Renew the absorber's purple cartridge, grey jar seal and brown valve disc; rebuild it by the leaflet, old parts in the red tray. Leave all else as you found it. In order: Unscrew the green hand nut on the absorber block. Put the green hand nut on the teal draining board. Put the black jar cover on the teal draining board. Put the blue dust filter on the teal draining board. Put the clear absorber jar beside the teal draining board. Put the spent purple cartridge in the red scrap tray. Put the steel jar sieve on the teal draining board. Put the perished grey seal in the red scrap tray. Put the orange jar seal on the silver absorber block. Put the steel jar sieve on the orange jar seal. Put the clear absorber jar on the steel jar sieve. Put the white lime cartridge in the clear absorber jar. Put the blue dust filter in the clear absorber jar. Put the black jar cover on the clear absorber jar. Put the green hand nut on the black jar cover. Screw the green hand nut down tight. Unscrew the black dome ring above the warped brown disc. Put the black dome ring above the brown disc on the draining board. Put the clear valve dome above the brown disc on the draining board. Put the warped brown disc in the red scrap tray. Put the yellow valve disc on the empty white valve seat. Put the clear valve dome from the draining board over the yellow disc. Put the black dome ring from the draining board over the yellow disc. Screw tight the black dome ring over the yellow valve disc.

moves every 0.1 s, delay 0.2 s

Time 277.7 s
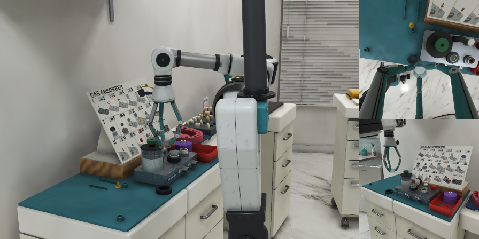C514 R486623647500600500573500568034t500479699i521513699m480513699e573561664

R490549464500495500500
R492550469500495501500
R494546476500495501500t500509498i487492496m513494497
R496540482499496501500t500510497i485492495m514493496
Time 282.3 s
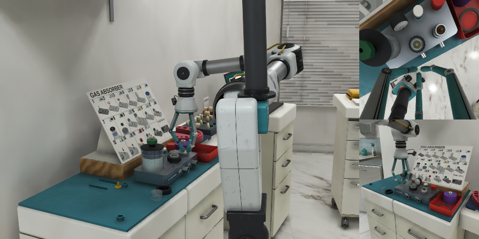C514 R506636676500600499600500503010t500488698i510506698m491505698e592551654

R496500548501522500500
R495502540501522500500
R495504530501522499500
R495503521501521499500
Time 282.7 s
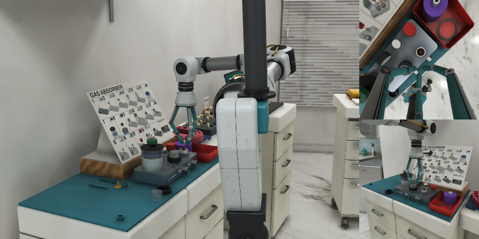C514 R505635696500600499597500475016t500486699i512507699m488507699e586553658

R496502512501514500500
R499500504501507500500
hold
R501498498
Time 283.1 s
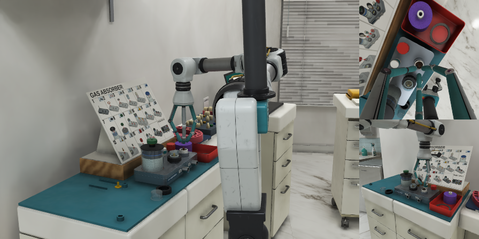C514 R503637706500600499587499452016t500486699i512507699m488507699e580555661

hold
hold
hold
R501508499
R501516499501500500500t500502500i498499500m502499500e498507502
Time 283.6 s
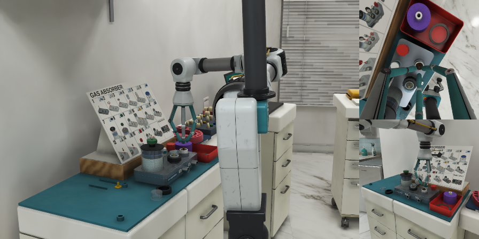C514 R503637706500600499587500450016t500486699i512507699m488507699e580555661

R500520499t500504500i496498500m504498500
R500516498t500504500i496497500
R500509498t500504500i496497500m504498500
R501503498t500504500i496497500m504498500
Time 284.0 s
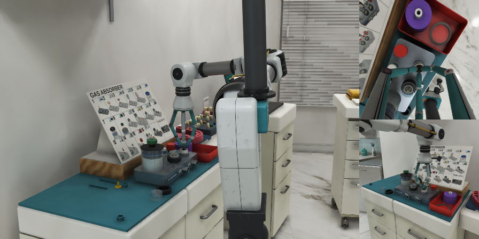C514 R503643706500600500587500450010t500488699i510506699m491505699e580556661

Rt500499500i499500500m504497500
Rt500502499i496498498m504498498
Rt500507497i490494495m509495495
R501497499t500509497i489493495m510495495
R500486499
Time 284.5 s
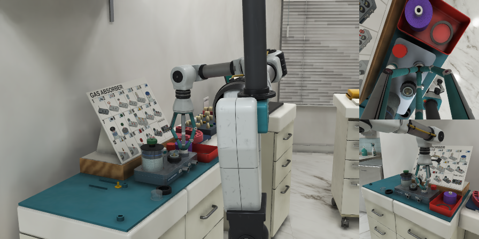C514 R503645706500600500587500450005t500490699i508504699m493504699e580557661

R501475500
R507472507500503500500t500508497i489494496m509494496
R514478515500506500500m510494496
R523493527500509500500
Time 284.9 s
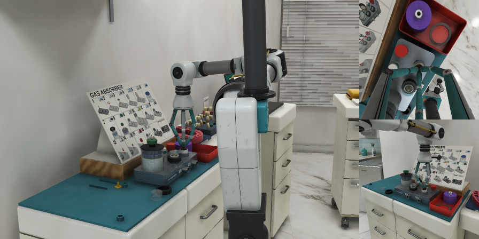C514 R503640707500600500587500450003t500491699i507504699m494504699e580556661

R529507536500510500500t500509497i488492495m510493496
R533518541500510500500m511493495
R533523541500509500500
R530523537501509500500m512493495e490513506
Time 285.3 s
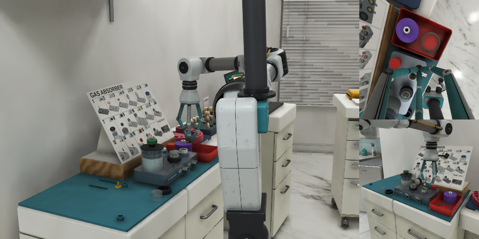C514 R511638717500600500581500441003t500491699i507504699m494504699e581555660

R525520531501509500500
R520515524501510500500t500510497i487491494
R515510517501509500500m512493495
R509505509501506500500
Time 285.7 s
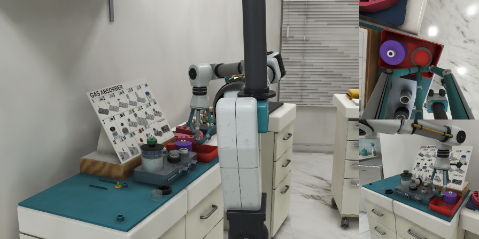C514 R521647731500600499573499432003t500491699i507504699m494504699e578558662

Ri486491494m513492494
R502499499501501500500t500511496
hold
Ri486490493m514492494
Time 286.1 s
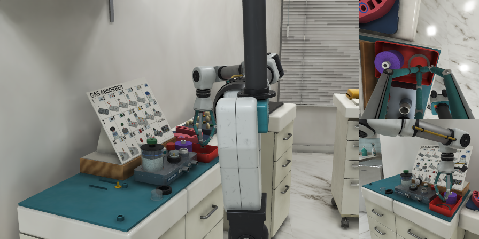C514 R524649735500600500568500427003t500491699i507504699m494504699e577560663

hold
hold
R500506499
R500515499
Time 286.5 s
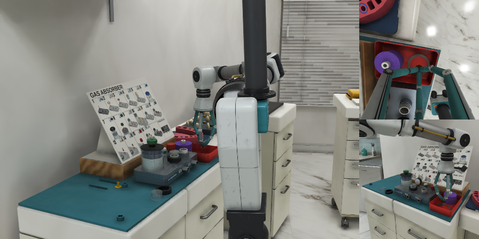C514 R524649735500600500568500427003t500491699i507504699m494504699e577559662

R500521499
R500521498i484492493m512491494
R500517498
R500512498
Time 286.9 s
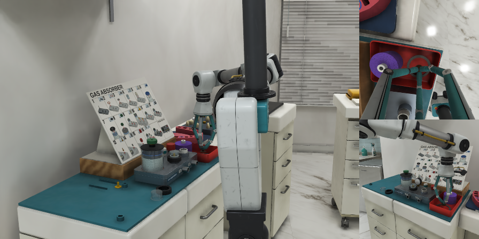C514 R524655735500600500568500427003t500491699i508503699m495504699e576560663

R501507498
hold
hold
hold
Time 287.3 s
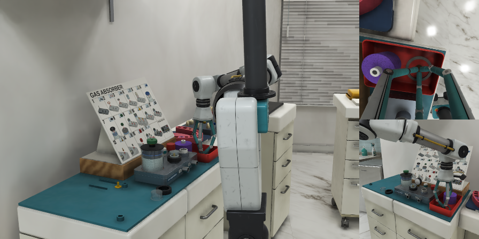C514 R524660735500600500568500427003t500491699i507503699m494504699e575561663

hold
Rt500508497i488494495m509493496
Rt500503499i496498499m503498499
Rt500499500i501500500m499500500
Rt500499500i501501500m499501500
Rt500498500i501501500m498501500
Rt500498500i502501500m498501500
Rt500497500i502501500m498501500
Rt500498500i503502500m497502500
Rm497502500
hold
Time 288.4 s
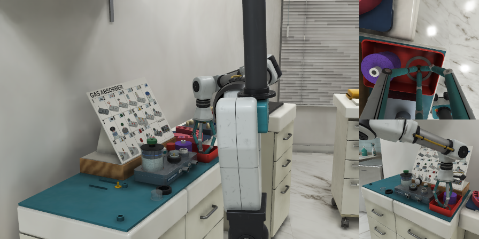C514 R524660735500600500568500427010t500487699i510505699m491505699e575561663

Rt500499500i500501500
Ri500501500m499500500
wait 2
R500486498
R499475498
